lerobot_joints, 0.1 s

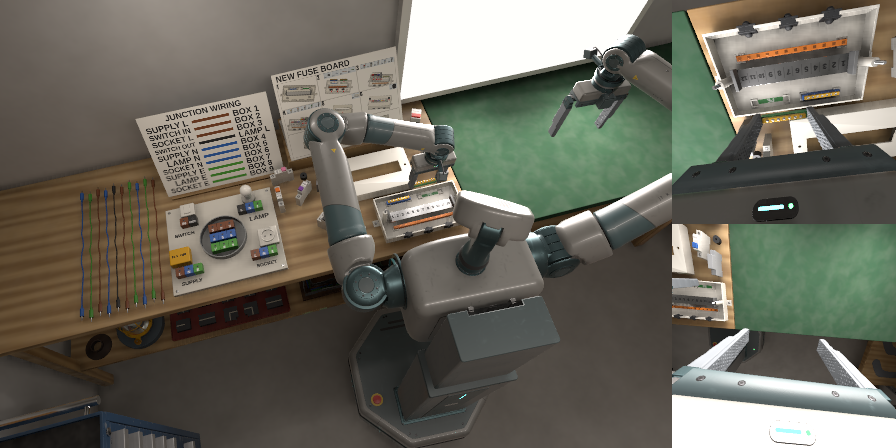R joints -4 121 25 112 -54 96 -148, 416 -452 350, 0 0 -100, 0 -100 0, 128. L joints 103 7 -102 111 -88 78 -73, 487 -67 86, 12 2 -99, -7 100 1, 83. Torso joints 616. Base. Camera -303 347 1408, 46 -6 -88, -19 -98 -3
{"right_j1.pos": -3.8, "right_j2.pos": 120.5, "right_j3.pos": 25.4, "right_j4.pos": 111.7, "right_j5.pos": -54.1, "right_j6.pos": 95.7, "right_j7.pos": -148.4, "right_grip.pos": 100, "left_j1.pos": 103.1, "left_j2.pos": 6.7, "left_j3.pos": -102.0, "left_j4.pos": 111.2, "left_j5.pos": -88.1, "left_j6.pos": 78.1, "left_j7.pos": -72.7, "left_grip.pos": 65, "t1.pos": 616.4, "forward.pos": 0.0, "left.pos": 0.0, "turn_left.pos": 0.0}

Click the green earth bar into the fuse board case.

{"right_j1.pos": -3.8, "right_j2.pos": 120.6, "right_j3.pos": 25.5, "right_j4.pos": 111.8, "right_j5.pos": -54.0, "right_j6.pos": 95.7, "right_j7.pos": -148.3, "right_grip.pos": 100, "left_j1.pos": 99.4, "left_j2.pos": 2.3, "left_j3.pos": -104.6, "left_j4.pos": 109.6, "left_j5.pos": -93.5, "left_j6.pos": 75.8, "left_j7.pos": -68.9, "left_grip.pos": 58, "t1.pos": 616.5, "forward.pos": 0.0, "left.pos": 0.1, "turn_left.pos": 0.0}
